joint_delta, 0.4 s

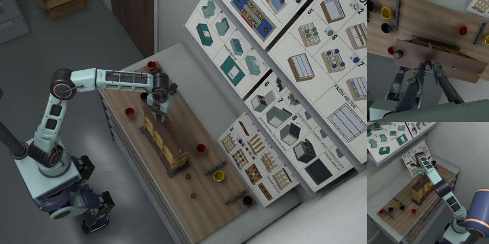R joints -26 30 -57 82 25 82 120, 527 -108 311, 0 0 -100, 49 -87 0, 22. Torso joints 373. Base. Camera 151 -699 1744, 28 32 -90, 84 -54 7

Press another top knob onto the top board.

R500506507521508474495490
